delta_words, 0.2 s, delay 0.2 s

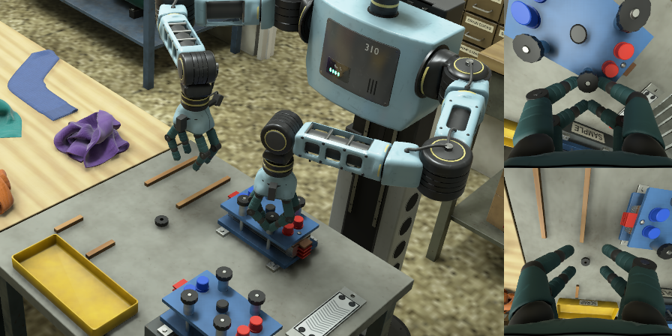R -44 979 1399, 0 100 0, 81 0 -58, 38, tips 18 -27 130, 19 27 131, -19 26 131, -19 -27 131. L 130 1015 1236, 1 100 0, 98 -1 -21, 22, tips 18 18 130, 19 -19 131, -19 -5 125, -19 5 126. Base. Camera 1125, 5 58 81, 100 -9 0

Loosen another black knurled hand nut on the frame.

R right 0 open 1t500499500i500501500m500500500r500501500 L right 12 up 1 away 2 ccw 40 close 14t500489497i500517494m500500501r500499501 B500500500
